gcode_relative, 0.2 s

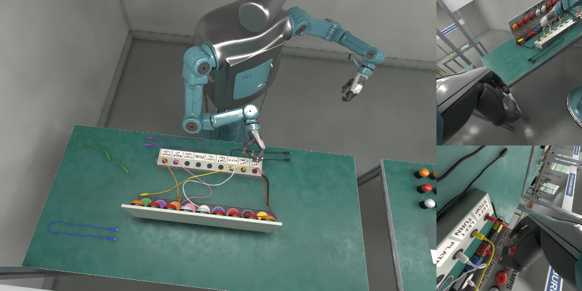R 422 -183 133, 39 -80 -46, 87 48 -9, 12, tips 17 29 107, 17 68 108, 7 43 73. L 376 396 189, -17 -20 -97, -77 64 0, 10, tips 17 -29 106, 17 -65 108, 6 -43 74. Base. Camera 730 -567 1293, -34 23 -91, 50 87 3

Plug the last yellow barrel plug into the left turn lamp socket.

T1 G91 G1 X-0.9 Y-13.8 Z50.9 A0.7 B0.3 C-5.1 S9.9
T1 M100 (index) -0.4 -2.0 -0.3
T2 G91 G1 X0.0 Y0.0 Z0.0 A0.0 B0.0 C0.0 S10.2
